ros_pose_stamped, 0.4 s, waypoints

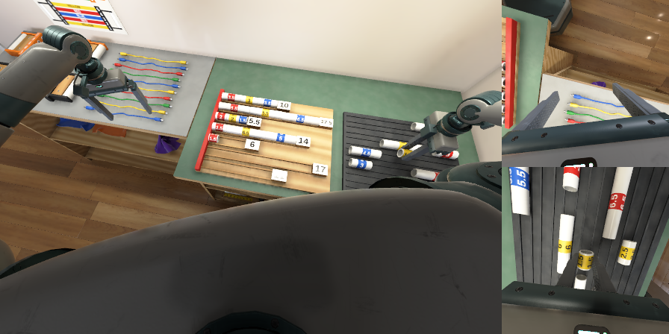R 308 -657 874, 0 0 -100, -92 39 0, 32. L 648 328 948, 0 0 -100, 0 100 0, 128. Base. Head -12 68. Camera 110 -14 1533, 37 -8 -93, -21 -98 0
right_pose: {position: {x: 0.3076, y: -0.6567, z: 0.8737}, orientation: {x: -0.554, y: 0.832, z: -0.001, w: 0.000}}
right_gripper: {position: 0.0318}
left_pose: {position: {x: 0.6482, y: 0.3275, z: 0.9478}, orientation: {x: 0.000, y: -1.000, z: 0.000, w: 0.001}}
left_gripper: {position: 0.1280}
base: {forward: 0.0000, left: 0.0000, turn_left: 0.000}
head: {pan: -0.210, tilt: 1.179}

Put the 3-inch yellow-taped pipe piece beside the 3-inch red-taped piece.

right_pose: {position: {x: 0.3593, y: -0.5065, z: 0.8938}, orientation: {x: -0.551, y: 0.835, z: 0.000, w: 0.000}}
right_gripper: {position: 0.0218}
left_pose: {position: {x: 0.6484, y: 0.3280, z: 0.9475}, orientation: {x: 0.000, y: -1.000, z: 0.000, w: 0.001}}
head: {pan: -0.207, tilt: 1.179}
